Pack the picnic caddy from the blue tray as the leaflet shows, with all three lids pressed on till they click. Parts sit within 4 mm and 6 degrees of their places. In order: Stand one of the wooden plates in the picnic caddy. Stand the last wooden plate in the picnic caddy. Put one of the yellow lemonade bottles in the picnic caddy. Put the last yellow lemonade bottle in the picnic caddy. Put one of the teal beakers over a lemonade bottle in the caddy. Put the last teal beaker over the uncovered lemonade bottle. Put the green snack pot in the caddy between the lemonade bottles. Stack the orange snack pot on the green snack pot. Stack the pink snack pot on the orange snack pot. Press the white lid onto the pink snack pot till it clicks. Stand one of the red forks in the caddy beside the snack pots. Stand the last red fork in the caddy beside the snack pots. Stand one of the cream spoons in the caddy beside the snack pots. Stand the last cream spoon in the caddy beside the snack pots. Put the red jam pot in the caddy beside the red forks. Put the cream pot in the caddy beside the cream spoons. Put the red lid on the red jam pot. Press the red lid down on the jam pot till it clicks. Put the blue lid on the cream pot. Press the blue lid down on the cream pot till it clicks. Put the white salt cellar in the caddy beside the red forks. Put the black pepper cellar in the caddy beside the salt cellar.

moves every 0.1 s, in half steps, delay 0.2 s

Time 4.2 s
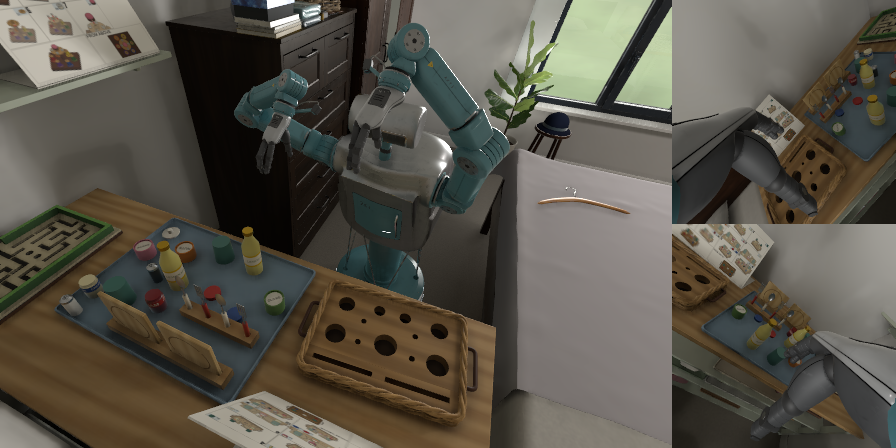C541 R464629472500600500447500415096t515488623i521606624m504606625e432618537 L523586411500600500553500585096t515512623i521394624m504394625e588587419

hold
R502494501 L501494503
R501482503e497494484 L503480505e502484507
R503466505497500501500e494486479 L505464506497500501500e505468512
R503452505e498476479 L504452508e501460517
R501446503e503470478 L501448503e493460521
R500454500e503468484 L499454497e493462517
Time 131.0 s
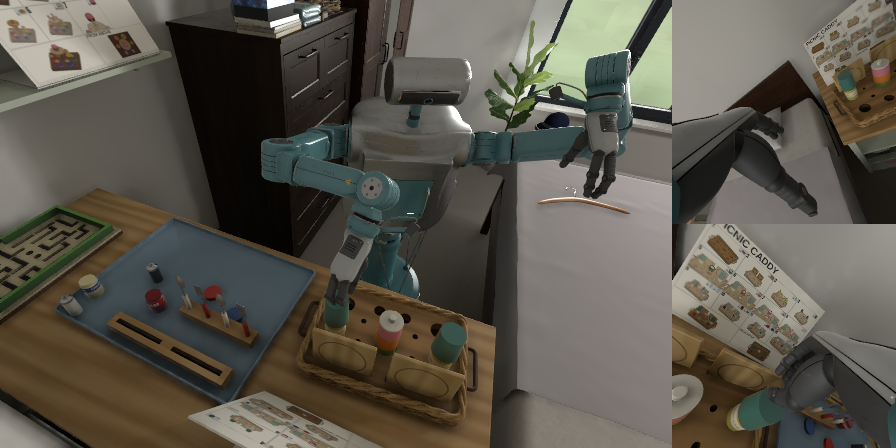C541 R508636356497600496444495417021t515529624i521564625m504564625e467601428 L642594409500600500503500600096t515512623i521394624m504394625e689595459

R397492507495488503500
R399496508497488503500
R400496506497490503500
R398500505495490503500
R401512507495492503500e454518553
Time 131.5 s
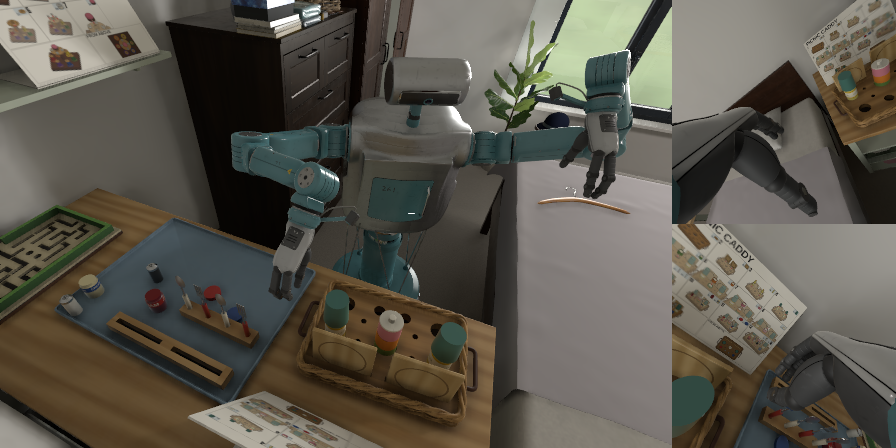C541 R481635357496599491454490412021t515529625i521565625m504564625e449604442 L642594408500600500503500600096t515512623i521394624m504394625e689595459

R412528506497494503500e462520549
R436538505497494501500e471522537
R461544502
R483536501
R496520501
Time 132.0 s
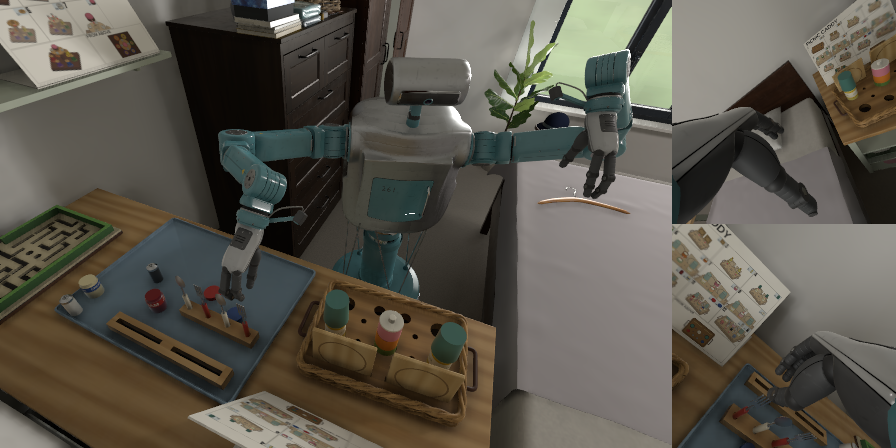C541 R459641359495599487460486409021t515529625i521565625m504564625e440610453 L642594409500600500503500600096t515512623i521394624m504394625e689595459

hold
hold
R498520499
R498542499t500504500i500498500m500497500
R497558501t500506500i500495500m500495500
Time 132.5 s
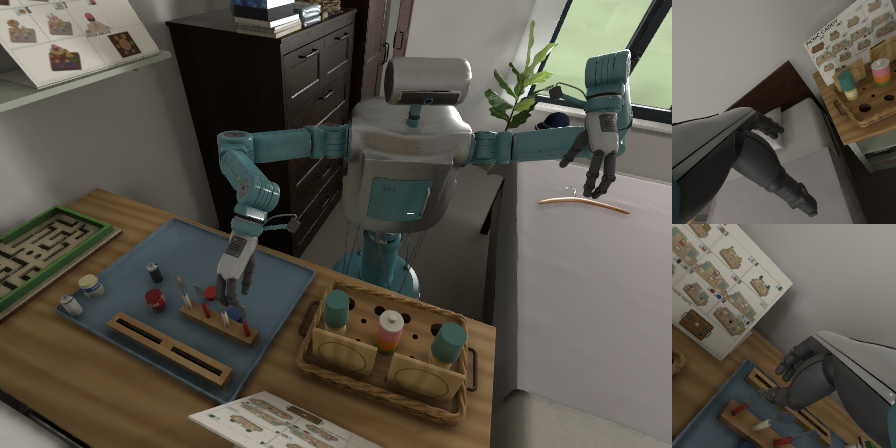C541 R457645359495599487460486409021t515529625i521565625m504564625e439611453 L642594409500600500503500600096t515512623i521394624m504394625e689595459

R500560500t500506500m500495500
R500552500t500505500i500495500m500495500
R500540500t500505500i500495500m500495500
R500522500t500505500i500495500m500495500
Rt500505500i500495500m500495500
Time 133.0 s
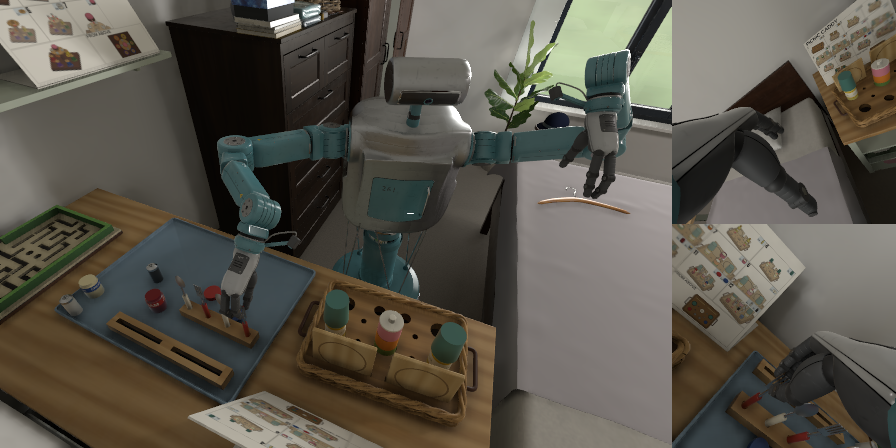C541 R457659359494599488460486409008t515536625i521559625m504558625e438616454 L642594408500600500503500600096t515512623i521394624m504394625e689595459

Rt500505500i500495500m500495500
Rt500504499i500498499m500499499
R500498500t501510496i500494497m500498498
R500484500t501516493i499491496m500496497
R500466500t501517493i499490496m500494497
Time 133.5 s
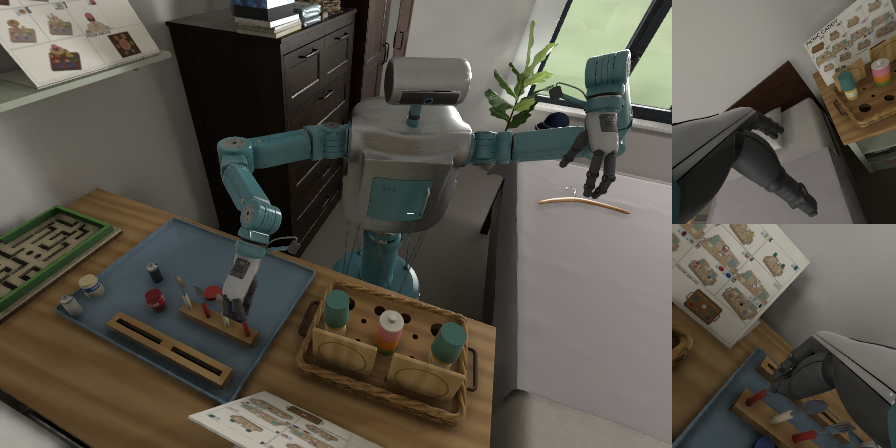C541 R457661359494599487460486409000t516540625i521554626m504554626e438617454 L642594409500600500503500600096t515512623i521394624m504394625e689595459

R500450500i499489496e503478499
R500440500t501515494e502476501
R501424498e505474497
R505410497e512466487
R519400493
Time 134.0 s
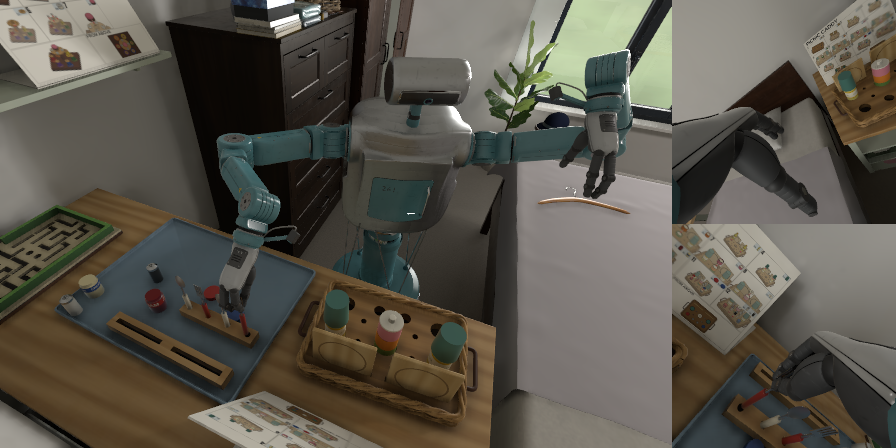C541 R457649359495599487460486409000t515542624i521553625m504553625e439612454 L642594409500600500502500600096t515512623i521394624m504394625e689595459

R534402486
R555418473
R574436465499498502500
R590456459499496502500e559464445 Le500502500
R598476456e566470445
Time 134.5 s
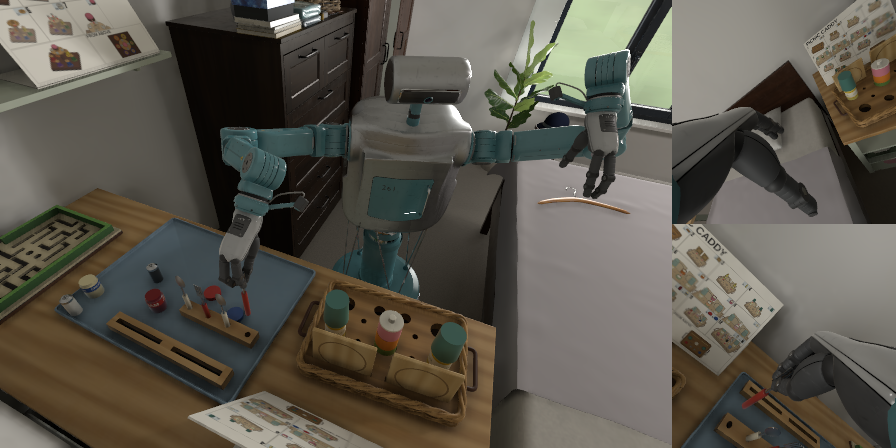C541 R466625354495599487461486409000t515542624i521553625m504553625e448602444 L642594408500600501502499600096t515512623i521394624m504394625e689594459

R600488456500498500500e569480446
R603494459500496500500e570486451
R605498466498496499500e570486457
R607498473498496499500
R607498481500496500500
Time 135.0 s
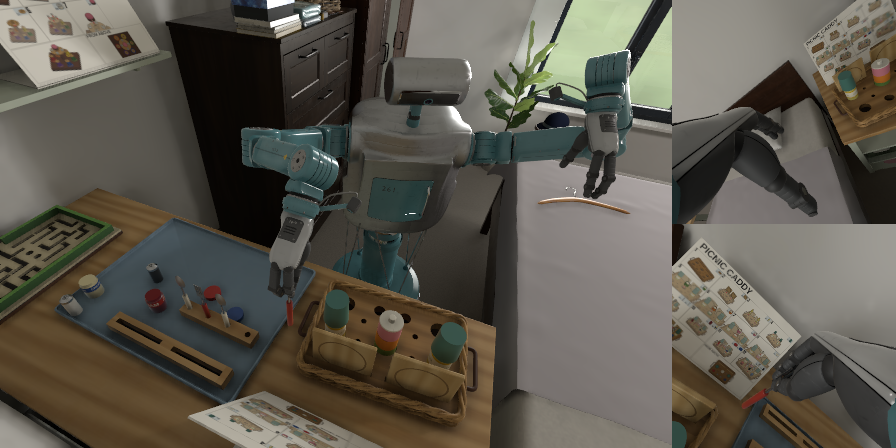C541 R493620344495599488464487408000t515542624i521553625m504553625e468596430 L642594409500600500502500600096t515512623i521394624m504394625e689595459

R609498488500496500500
R610498497498496499500
R610498505498496499500
R610502510500496500500e574488486
R609508514500496500500
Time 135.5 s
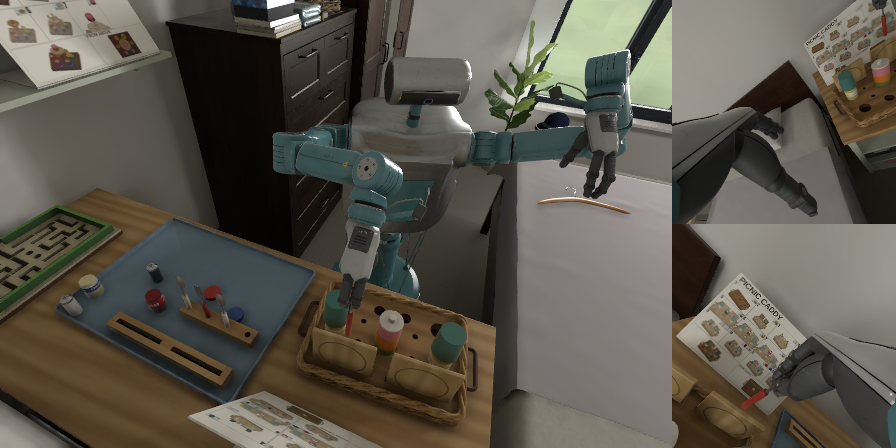C541 R522619341495599487467486407000t515542624i521553625m504553625e488594423 L642594408500600500502500600096t515512623i521394624m504394625e689595459

R604522516
R596540516500498500500
R579566510
R556584507500498500500e526532489
R532596506
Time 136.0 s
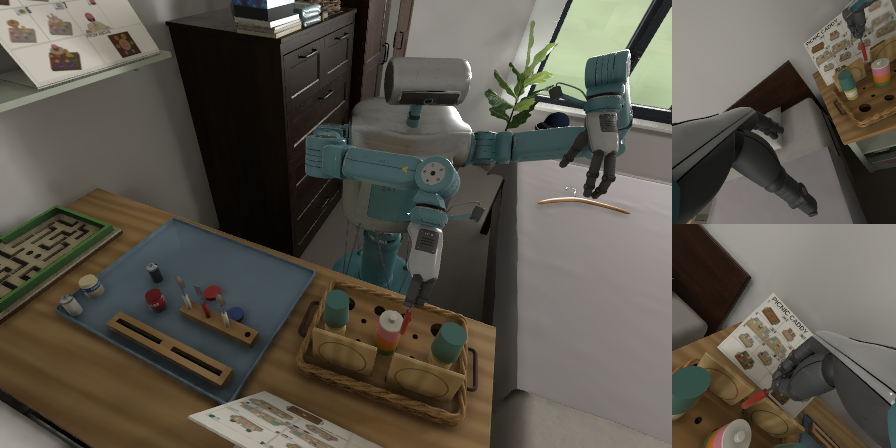C541 R550626345495599487469486406000t515542624i521553625m504553625e505597420 L642594409500600500502500600096t515512623i521394624m504394625e689595459

R514594502
R504578501
R500556500
R500530500
hold
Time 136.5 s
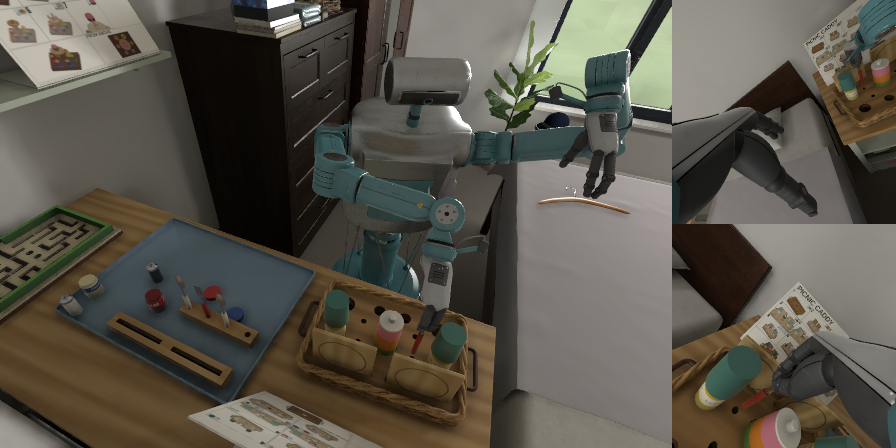C541 R556648346495599487470486406000t515542624i521553625m504553625e505607417 L642594408500600500503500600096t515512623i521394624m504394625e689595459

hold
hold
R498504499501498496500
R496508499502498494500
R498512499501498496500
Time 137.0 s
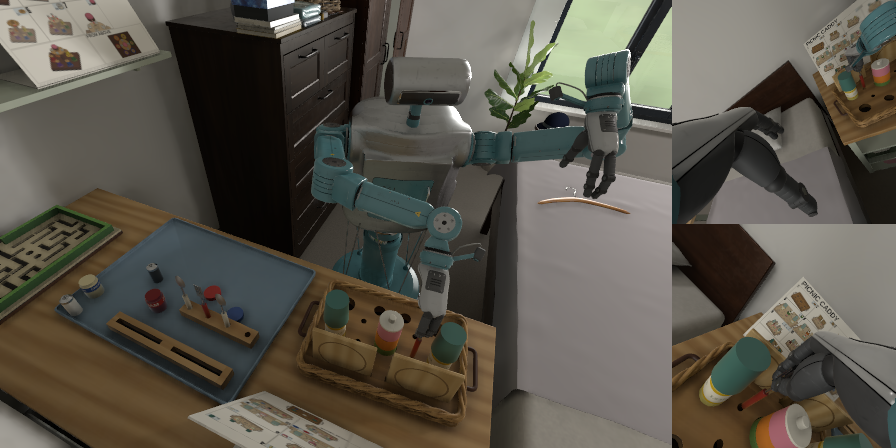C541 R556651346496599487470486406000t515542624i521553625m504553625e504608417 L642594409500600500503500600096t515512623i521394624m504394625e689595459

R500512500
R500514500
R498514499
hold
R500502500
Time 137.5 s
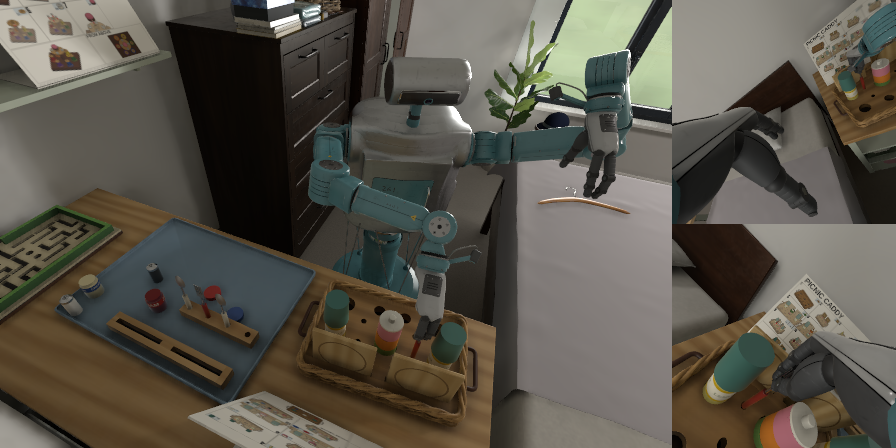C541 R556654346498599488471488405000t515542624i521553625m504553625e503610417 L642594409500600500502500600096t515512623i521394624m504394625e689595459

hold
hold
R500512500
R500522500
R500524500e500504500
R500518500t501511496i499491496m501496498
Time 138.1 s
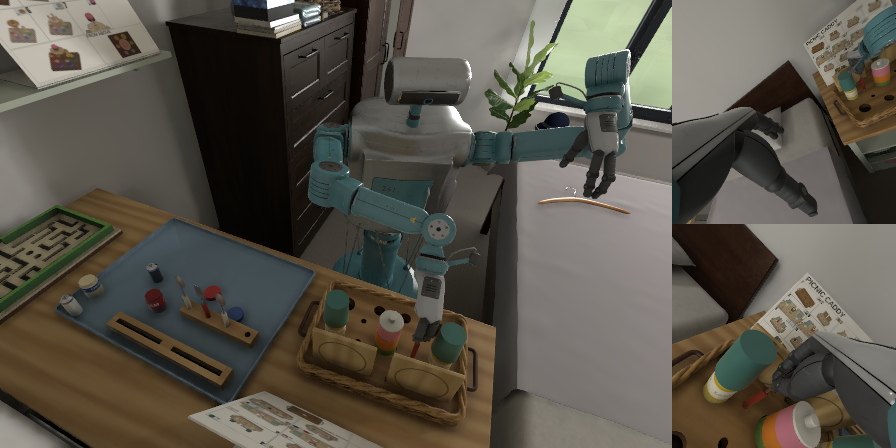C541 R556657345498599488471488405000t515542624i521553625m504553625e503611417 L642594409500600500503500600096t515512623i521394624m504394625e689595459

R502510501t500504499i500497499m500499500
R500506500t500499500i500501500m500501500
Rt500499500i500502500
Rt500499500i500502500m500502500
Rt500498500i500502500m500503500
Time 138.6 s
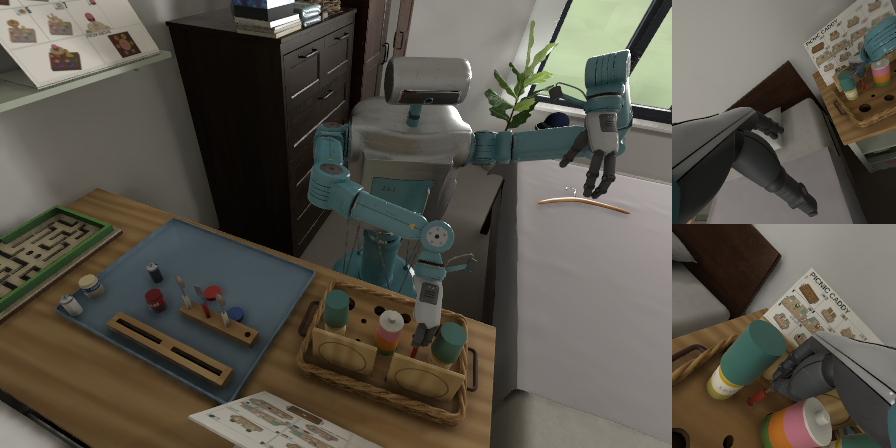C541 R556660345498599487471487405000t515540624i521555625m504554625e503611417 L642594409500600500503500600096t515512623i521394624m504394625e689595459

Rt500494500i500505500m500506500
Rt500493500i500506500m500506500
hold
hold
hold
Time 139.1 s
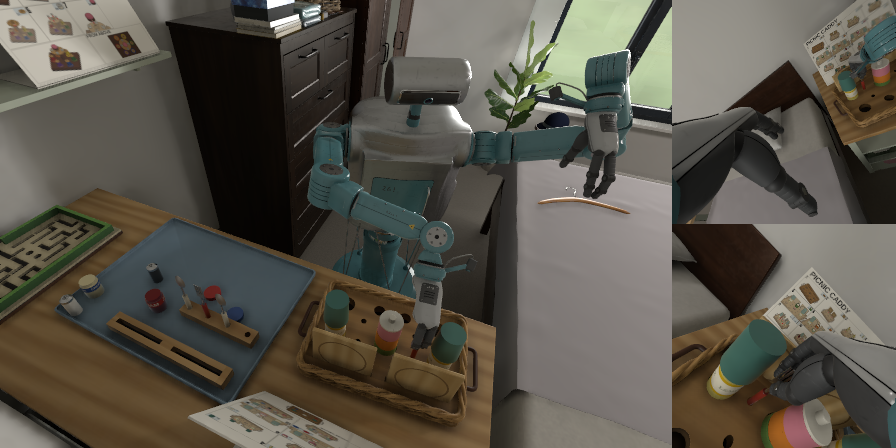C541 R556660345498599488471488405012t515534624i521560625m504561625e503611417 L642594409500600500503500600096t515512623i521394624m504394625e689595459

hold
hold
R500474500
R500446500
R494424500
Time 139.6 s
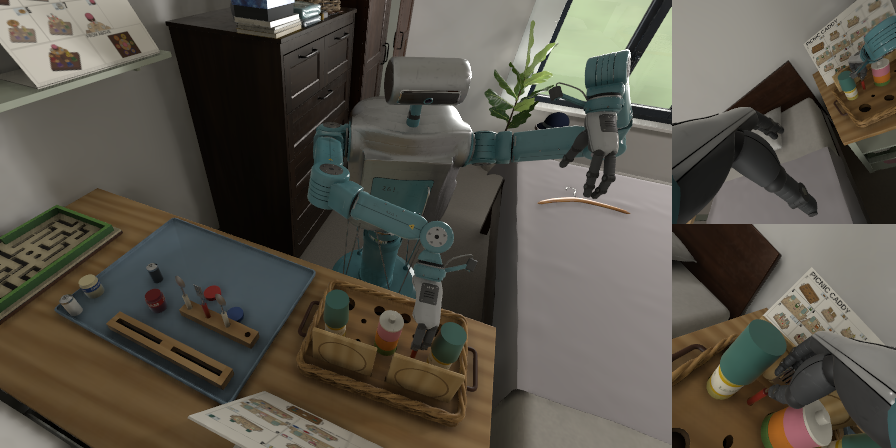C541 R556660345498599488471488405015t515532624i521562625m504562625e503611417 L642594409500600500503500600096t515512623i521394624m504394625e689595459

R484418499t500497500i500502500m500503500
R454430498i500503500
R425448497500502500500e442472511
R404470499e422480515
R398488499500502500500e417492518
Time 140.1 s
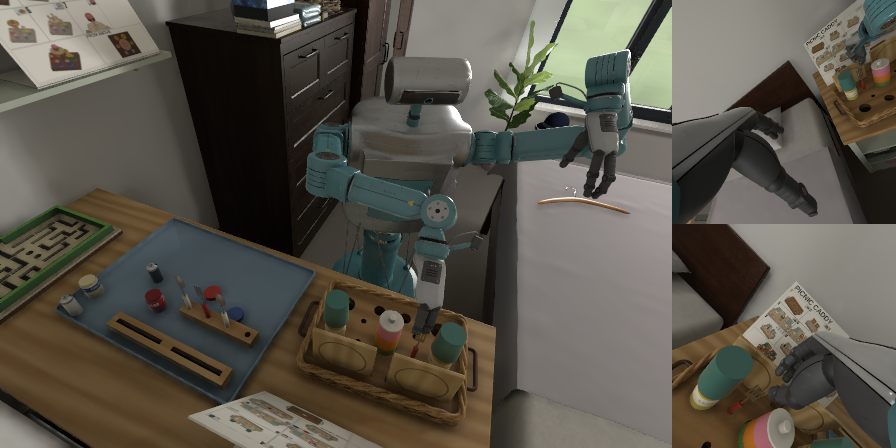C541 R549641345498599488471488405020t515530624i521564625m504564625e496602419 L642594409500600500503500600096t515512623i521394624m504394625e689595459

R395500500e419504518
R394506502501504503500e423504524
R393506506
R394506509500504500500
R395508513500504500500
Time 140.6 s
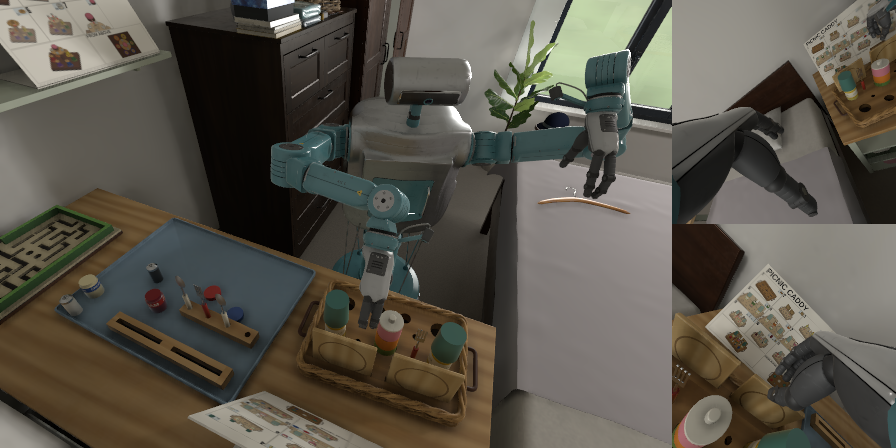C541 R521639345497599488468487406021t515529624i521565625m504565625e474602425 L642594409500600500503500600096t515512623i521394624m504394625e689595459

R396506515
R395504519499502502500e433506546
R397506522499504502500e436506551
R398506524500504500500e443510549
R399506527502504501500e446514552
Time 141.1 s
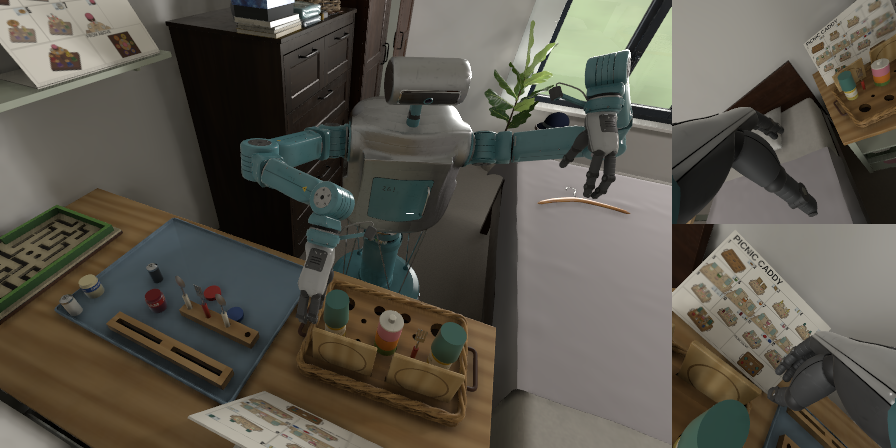C541 R493640349496599487466486407021t515529624i521565625m504565625e455605436 L642594409500600500503500600096t515512623i521394624m504394625e689595459

R398506531e450514553
R399508533500504500500e453512556
R401506534
R401504536499504502500
R400506538
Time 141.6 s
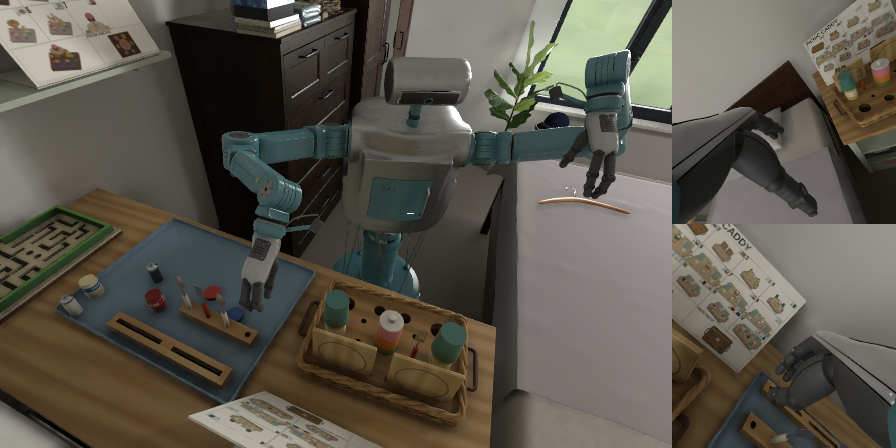C541 R466642357496599487463487408021t515529624i521565625m504565625e441609451 L642594408500600500503500600096t515512623i521394624m504394625e689594460

R402506538
R406506539500502500500
R413506537
R430504530499502502500
R448504524
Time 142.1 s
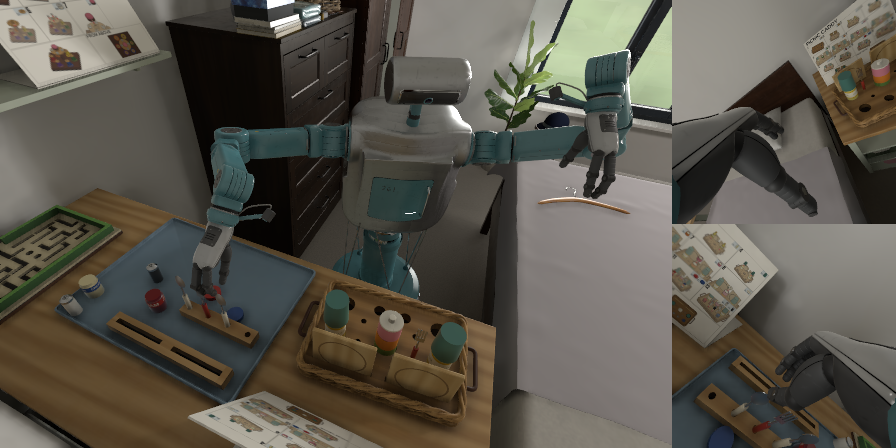C541 R439644367495599487461486409021t515529624i521565625m504565625e433614466 L642594409500600500503500600096t515512623i521394624m504394625e689595460

R473502512
R491500503
hold
hold
R500522500
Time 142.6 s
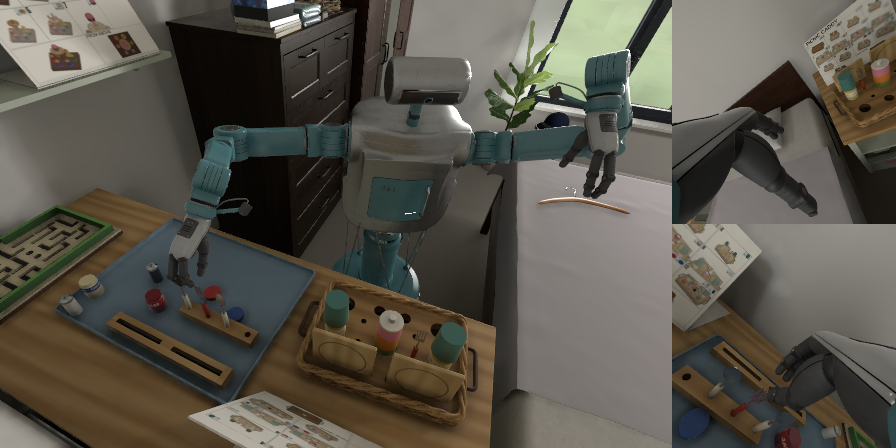C541 R430644371494599487461486409021t515529624i521565625m504565625e432615470 L642594408500600500502500600096t515512623i521394624m504394625e689594460

R499544502t500504500i500497500m500497500
R497556501t500506500i500495500m500495500
R500558500i500495500m500495500
R500554500t500505500i500495500m500495500
R500542500t500505500i500495500m500495500
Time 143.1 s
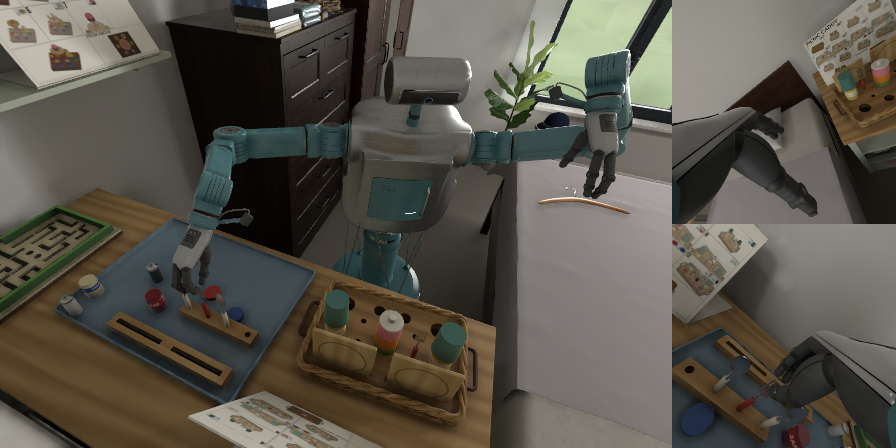C541 R430655371494599487461486409012t515534624i521561626m504560625e431617471 L642594409500600500503500600096t515512623i521394624m504394625e689594460

R500522500i500494500m500495500
Rt500505500i500494500m500495500
R500500500t500505500i500494500m500495500
Rt500503499i500497499m500499499
R500498500t501509496i500494497m500498498
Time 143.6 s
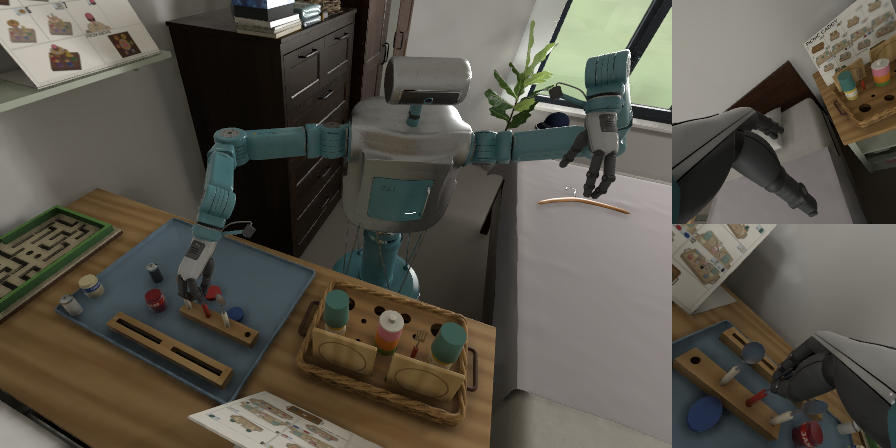C541 R430661371494599487461486409000t515539625i521554626m504554626e431619472 L642594409500600500503500600096t515512623i521394624m504394625e689594460

R500484500t502515493i499490494m501496497
R500466500t502518493i500493496
R502450501t502519493i499491495m501494497e501484498
R510444503t502517494e501480496
R534440511i499488495
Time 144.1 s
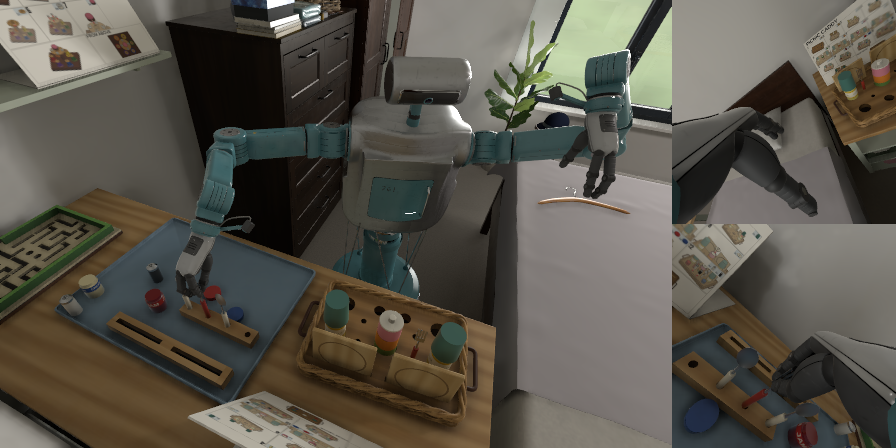C541 R430654371494599487461486409000t515541624i521553625m505554625e431617471 L642594409500600500503500600096t515512623i521394624m504394625e689594460

R559444521
R581458528
R597474533502498501500
R605488533
R605496531501498498500
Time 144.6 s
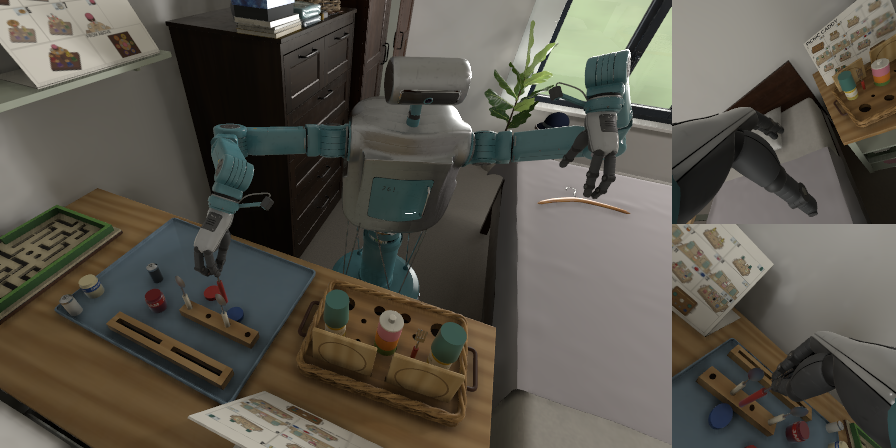C541 R447642377494599487461486409000t515541624i522552625m505554625e431614472 L642594409500600500502500600096t515512623i521394624m504394625e689594459

R607498527501496498500
R608498524e514478462
R610498518e520474450
R610498512501498498500e530472438
R610500503503496499500
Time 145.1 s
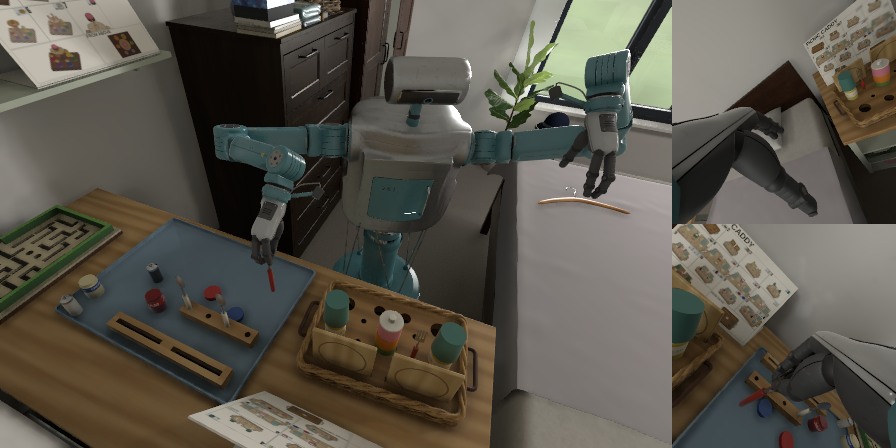C541 R476641384494599487463485408000t515541624i522552625m505554625e435610463 L642594409500600500502500600096t515512623i521394624m504394625e689594460

R611498500500496500500
R611498493500496500500
R609498486e570474419
R608498478501496498500e576472425
R605498472e582474432
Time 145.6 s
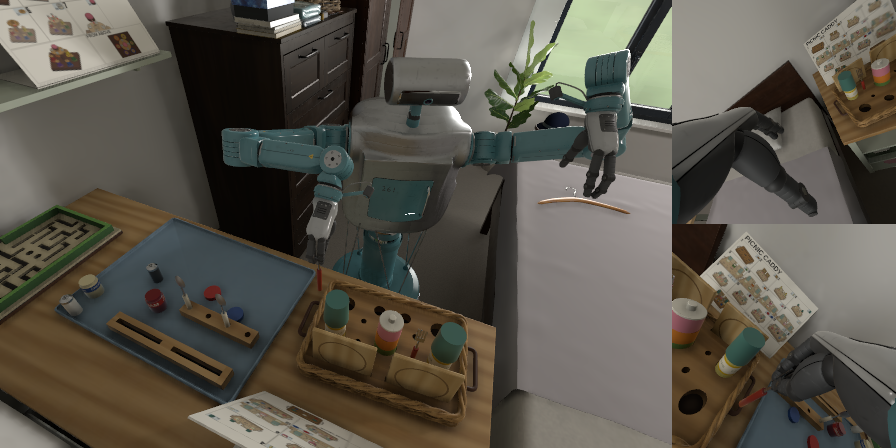C541 R505641383495599487466486407000t515541624i522552625m505554625e449603442 L642594409500600500502500600096t515512623i521394624m504394625e689595459

R605498466500496500500
R603498461
R600498456
R599500452501498498500
R598502449498496499500e599498464
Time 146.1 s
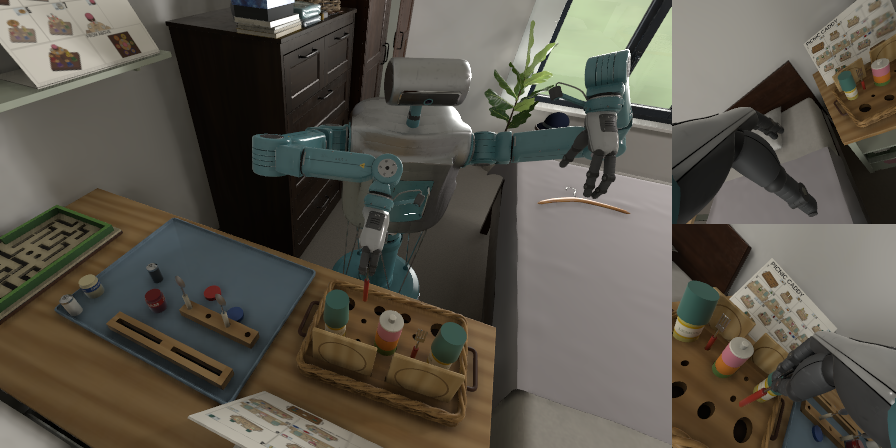C541 R533640374495599487468486406000t515541624i522552625m505554625e474599426 L642594409500600500502500600096t515512623i521394624m504394625e689595459

R594508448498496499500e597502472
R585524451t503516494e589514478
R570540457e577524482
R547544471498498499500
R524544484
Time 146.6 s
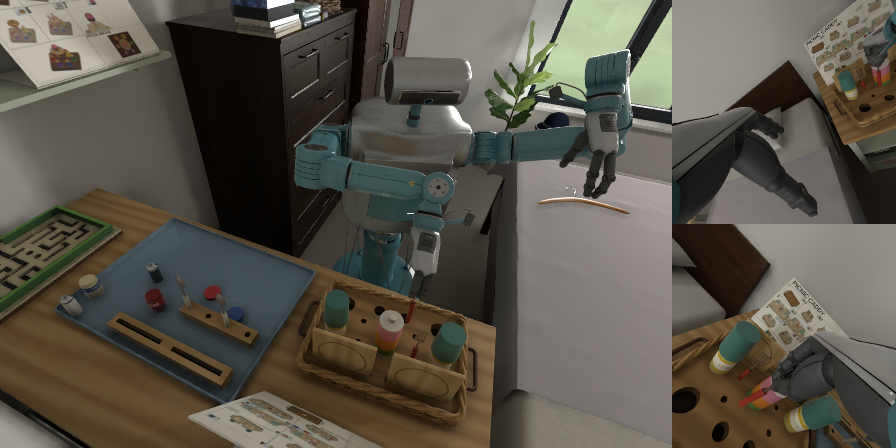C541 R558645362496599488469487406000t516541624i522552625m505554625e499601419 L642594408500600500503500600096t515512623i521394624m504394625e689594459

R508528494
hold
R500500500
hold
hold
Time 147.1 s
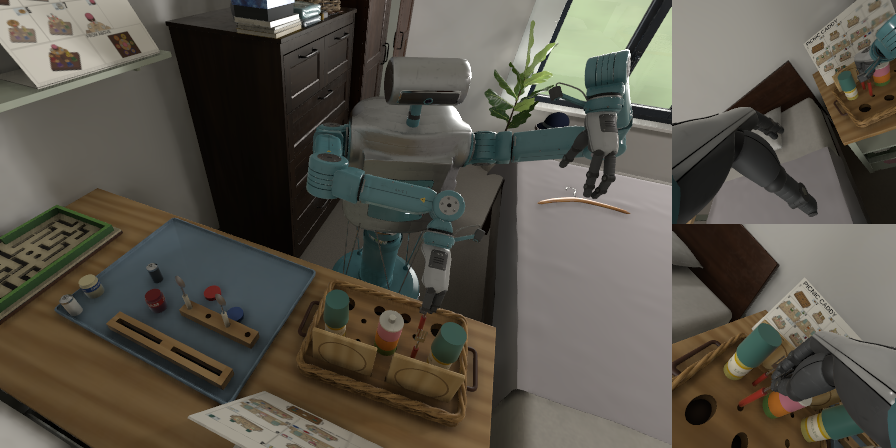C541 R561651360496599487470486406000t516541624i522553625m505554625e502605418 L642594409500600500503500600096t515512623i521394624m504394625e689595459

hold
R501504498503504503500
R501510498506508508500
R500514500
R500514500
R498514499
R500512500
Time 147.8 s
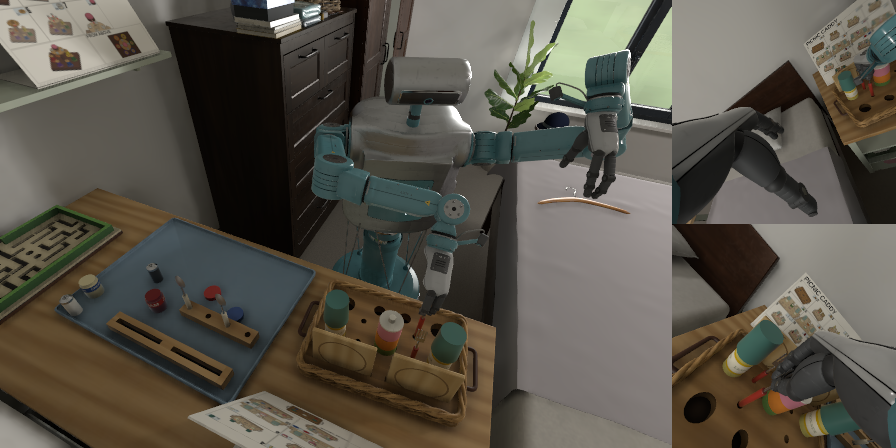C541 R561653360492599490467488406000t516541624i522553625m505554625e505606417 L642594408500600500502500600096t515512623i521394624m504394625e689595459

R500508500
hold
hold
hold
R500510500
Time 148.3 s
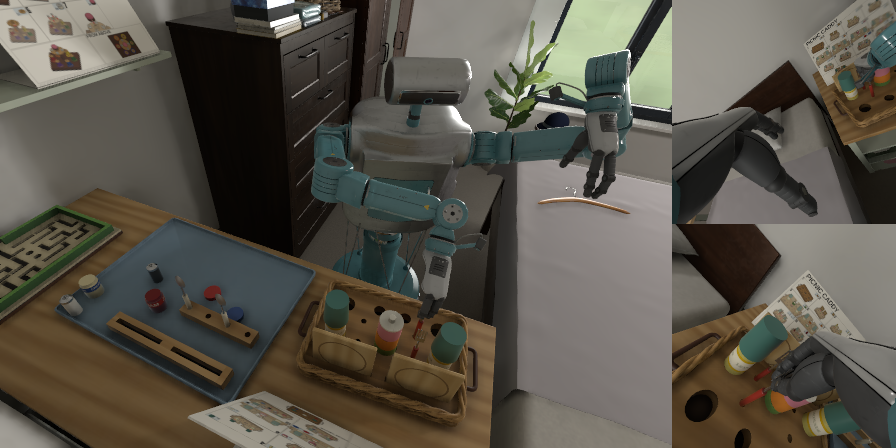C541 R561655360492599490467487406000t516541624i522553625m505554625e505607417 L642594409500600500503500600096t515512623i521394624m504394625e689595459

R500520500
R500524500
R500518500t502512495i499491496m500495498
R500512500t501504499i499497499m500498500
Rt500499500i500501500m500501500
Rt500499500i500501500
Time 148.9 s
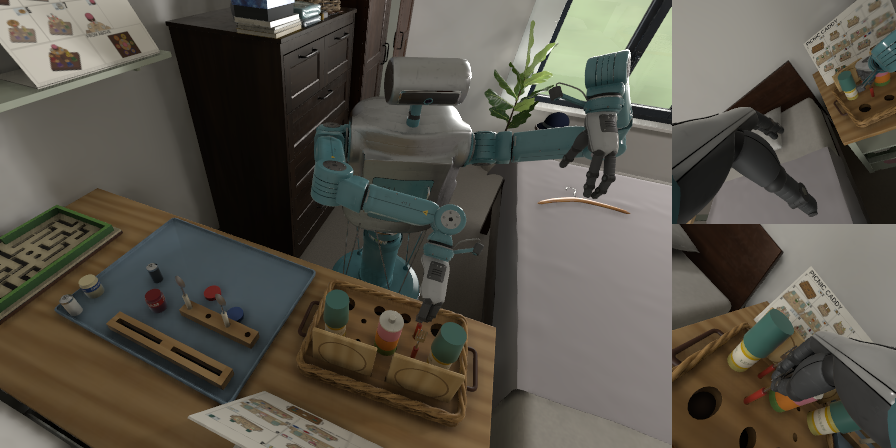C541 R561660360492599490467487406000t516541624i522553625m505554625e505610417 L642594409500600500503500600096t515512623i521394624m504394625e689595459

Rt500498500i500502500m500502500
Rt500498500i500502500m500503500
Rt500494500i500507500m500506500
Rt500494500
hold
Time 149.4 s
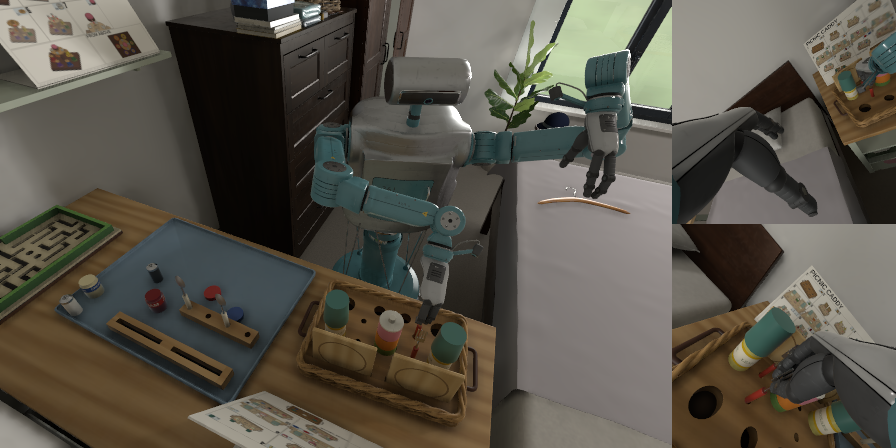C541 R561660360492599490467487406006t516537624i522557626m505558625e505610417 L642594409500600500503500600096t515512623i521394624m504394625e689595459

Rm499502500
hold
Ri499500500
R500496500t499499500
R500474500
R500446500e503468505
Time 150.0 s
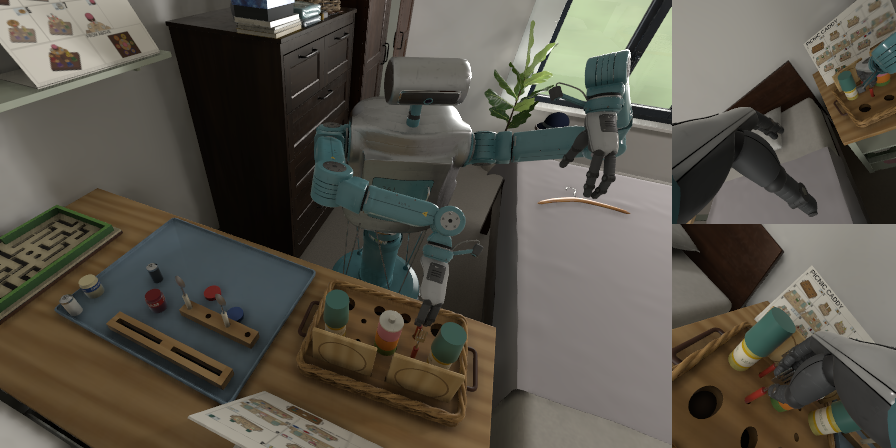C541 R561660360492599490467487406014t516533624i521562626m504562625e505610417 L642594409500600500503500600096t515512623i521394624m504394625e689595459

R494424500500502500500e497454510
R480414502t500497500i500503500m500503500
R451424503t500496500i500504500
R421442504t500497500m500503500
R400464504
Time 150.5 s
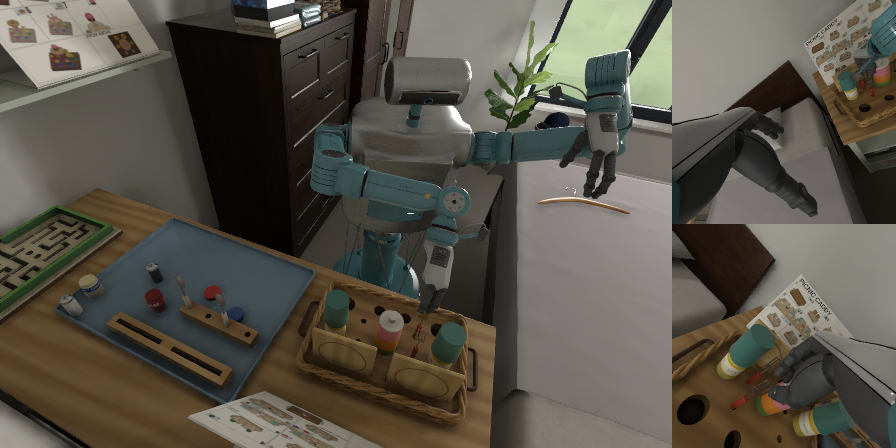C541 R558643360492599490467487407018t515530624i521563626m504563625e501600419 L642594409500600500503500600096t515512623i521394624m504394625e689595459

R394480504500502500500e405492522
R391492505501502498500e405494529
R391496505501502498500
R391498505
R393496506500502500500
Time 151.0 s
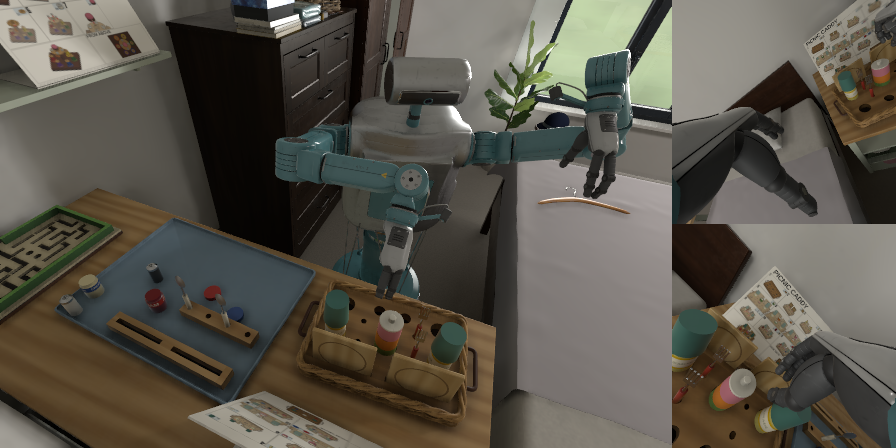C541 R531636361493599489466488407022t515528624i521565626m504565625e476598425 L642594409500600500503500600096t515512623i521394624m504394625e689595459

R391496505500504500500e422508547
R391496505e427508550
R391496507501502498500e434512550
R391498505501502498500e437516553
R391498505e443518553
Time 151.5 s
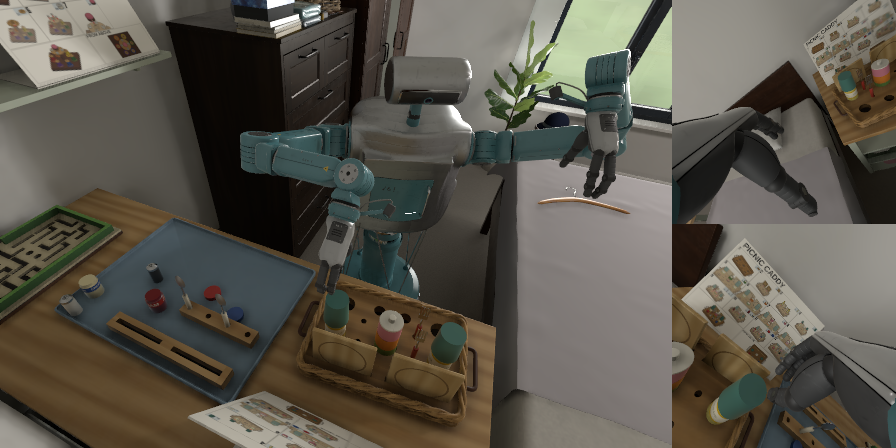C541 R501635362493599489464488408022t515528624i521565626m504565625e455601438 L642594409500600500503500600096t515512623i521394624m504394625e689595460

R393496506498502499500e450518553
R391496505498504499500e456516551
R391496505e464512547
R391500507501502498500
R393506506
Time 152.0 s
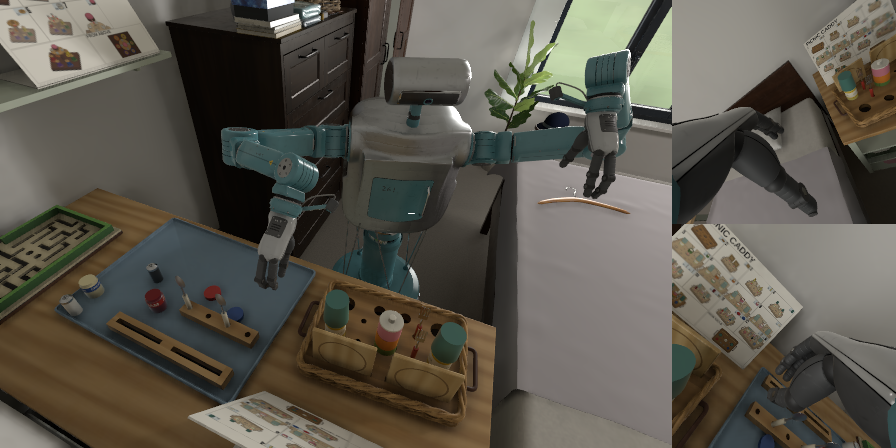C541 R472634363494599489462487408022t515528624i521565626m504565625e442606451 L642594409500600500503500600096t515512623i521394624m504394625e689595459

R400520504500502500500
R415536504
R442544503
R468544502
R487530500
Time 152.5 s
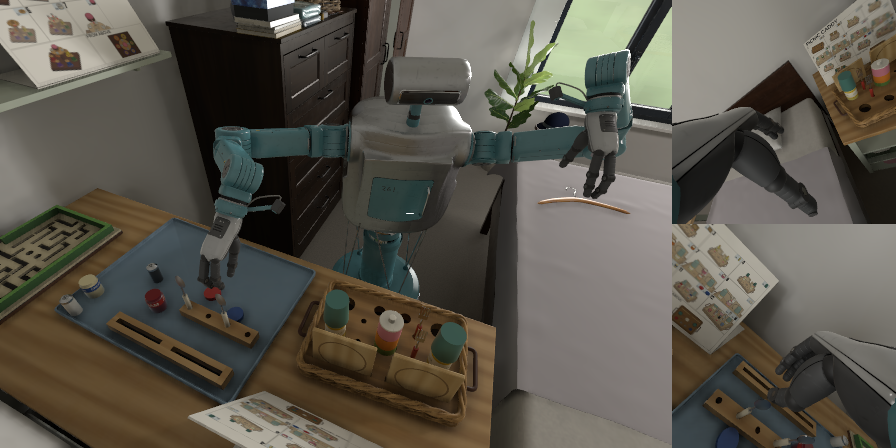C541 R446639365495599489461488409022t515528624i521565626m504565625e436611461 L642594409500600500503500600096t515512623i521394624m504394625e689595459

hold
hold
hold
R500516500
R498534499t500503500i500496500m500497500
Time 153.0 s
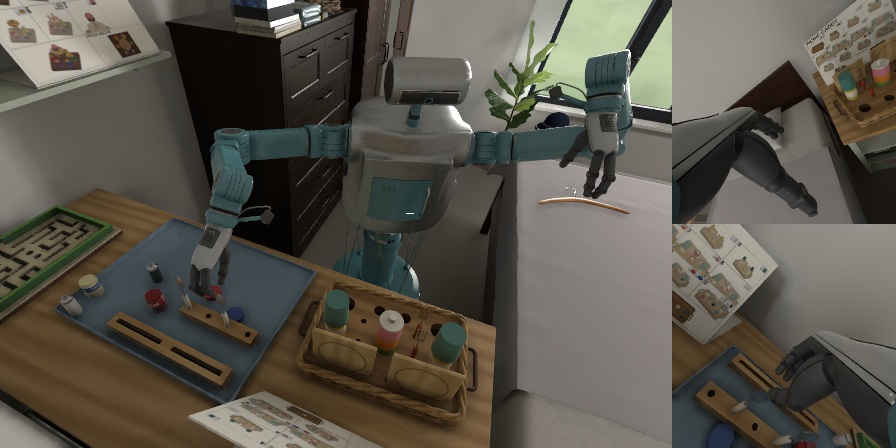C541 R443644365495599489461488409022t515528624i521565626m504565625e435613461 L642594409500600500503500600096t515512623i521394624m504394625e689595459

R497546501t500505500i500494500m500495500
R499548502t500505500i500494500
R500540500t500505500i500494500m500495500e498502506
R500532500t500504500i500494500m500495500e499500504
R500516500t500504500i500493499m500495500
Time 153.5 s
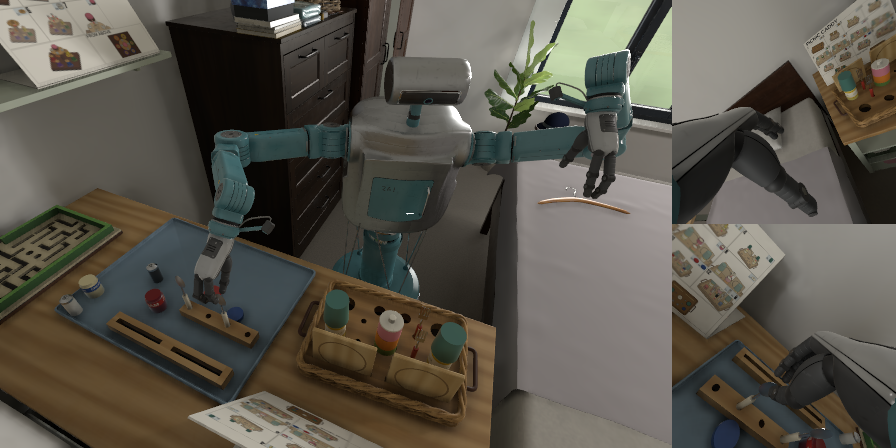C541 R443654365495599489460488409012t515533624i521560626m504561625e434615463 L642594409500600500503500600096t515512623i521394624m504394625e689594460

Rt500504500i500493499m500495500
Rt500504500m500495500
Rt500501500i500499500m500497500
Rt501505498i500497498m500500499
Rt501510496i500494497m500499498
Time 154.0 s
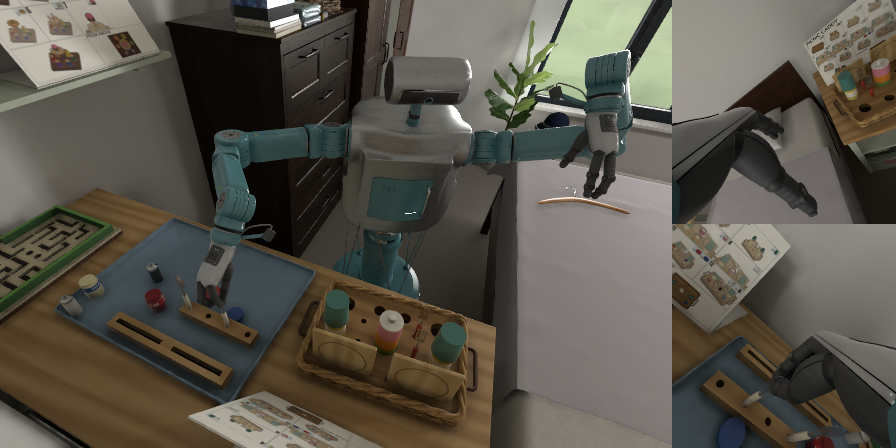C541 R443657365495599489461488409002t515536625i521553626m504554626e434616463 L642594409500600500503500600096t515512623i521394624m504394625e689594460

R500498500t502513495i499492496m501498498
R500484500t501511496i499492497
R500466500
R500450500m500497499
R503440499
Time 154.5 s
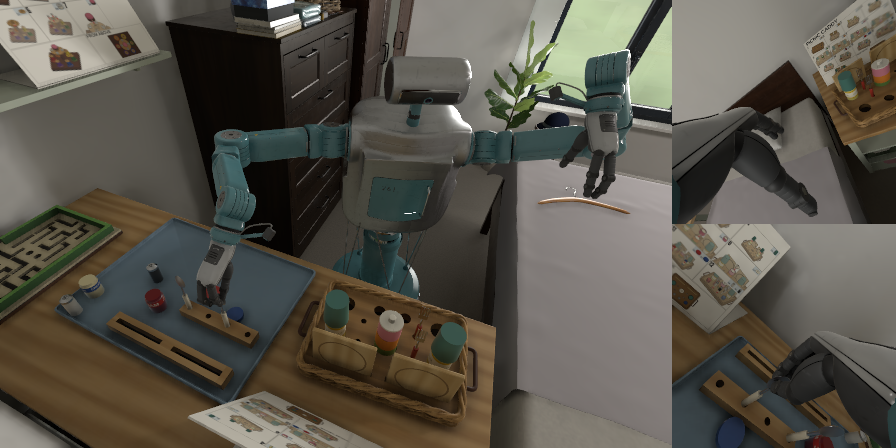C541 R443655365495599489460488409000t515538624i521553625m505554625e434615463 L642594409500600500503500600096t515512623i521394624m504394625e689594460

R508424496
R515412492
R530406484
R550410474e531456455
R568424465500498500500e540454448 Le501498504
